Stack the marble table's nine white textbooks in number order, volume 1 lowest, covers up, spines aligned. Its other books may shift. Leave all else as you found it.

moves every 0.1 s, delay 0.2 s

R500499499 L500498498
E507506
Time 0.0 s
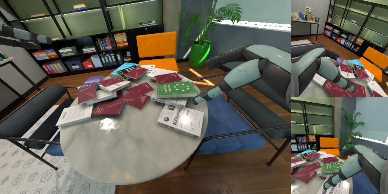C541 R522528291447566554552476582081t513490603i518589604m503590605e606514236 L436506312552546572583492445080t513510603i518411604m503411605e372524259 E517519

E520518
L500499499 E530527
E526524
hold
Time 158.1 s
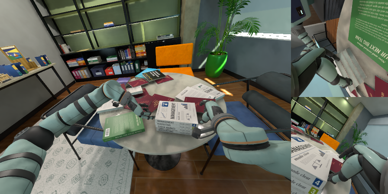C535 R543579323492581559534447578039t515505604i512575606m505537563e602569241 L490583338569559542461482590041t513497604i512423605m505464562e398561295 E520513

Rt511500500 Li497492498
Li497493498
Rt510499500 L503498497i498493499
R497497499 L504497496i498493499
R497497498t509499499 L505497496i498493499
R498498497t510498499 L505498496
R501498497t510498499 L502498497
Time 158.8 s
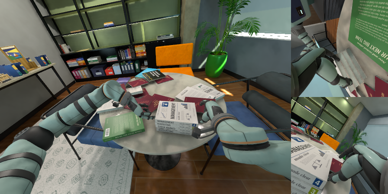C535 R543579323492581559534447578039t515505605i512575606m505537563e602570241 L490583337569559542460482590041t513497604i512424605m505464562e398561294 E520513

R503498497 L498498498
R504498497 L496498499
R505497497 L496497499
R503494498t503500500 L497494499i499498499
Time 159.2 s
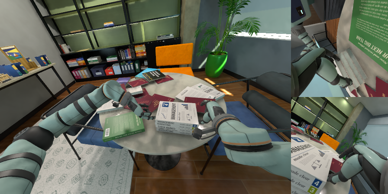C535 R543579323491581559534447578040t517503604i512575606m505537563e602570240 L490583337569559542460482590042t513497604i512422605m505464562e398561294 E520513

R501491498 L499491499i501502500
R501485499t498500501 L499485499i502506501
R502478499t494501501 L498478499i502506501
R504475498t492501501e503484502 L497476500
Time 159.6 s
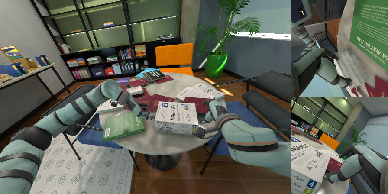C535 R545577322491580559535447577041t522502604i512575606m505537563e603569240 L489581337569559542460482590044t513497604i510418604m505464562e397560294 E520513

R505476497t493501500 L496477500
R504483497t496500500 L497483499
L499492499
R500497499
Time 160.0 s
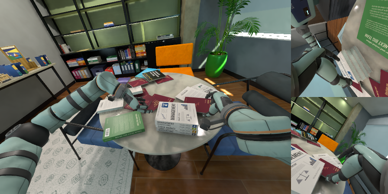C535 R546568322491580559535447577040t515503605i512575606m505537563e604563240 L488572338569559542460482590041t513497604i512424605m505464562e397556294 E520513

hold
hold
hold
hold
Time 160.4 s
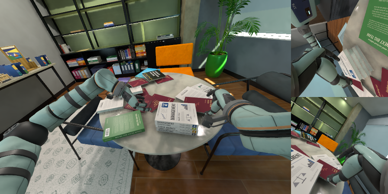C535 R546566322491580559535447577040t513503605i512575606m505537563e605562240 L487570338569559542460482590041t513497604i512424605m505464562e397555294 E520513

R502499499 L501498498
hold
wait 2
B501500500
B506500500
